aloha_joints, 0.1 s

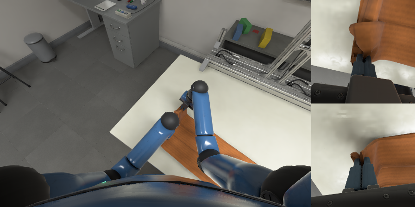R joints -2 14 93 9 -100 -136, 543 -171 105, 12 15 -98, -64 -75 -19, 7. L joints -46 6 104 -12 -111 1, 375 -25 108, 12 15 -98, -63 -75 -19, 5. Torso joints 697. Base. Head 0 58. Camera 99 0 858, 53 0 -85, 0 -100 0
[-0.797, 0.096, 1.824, -0.205, -1.932, 0.024, 0.05, -0.026, 0.238, 1.630, 0.149, -1.742, -2.376, 0.07, 0.697, 0.000, 0.000, 0.000, -0.001, 1.012]

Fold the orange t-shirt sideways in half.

[-0.822, 0.105, 1.828, -0.221, -1.955, 0.040, 0.07, -0.012, 0.228, 1.661, 0.156, -1.759, -2.386, 0.07, 0.697, 0.000, 0.000, 0.000, -0.001, 1.010]
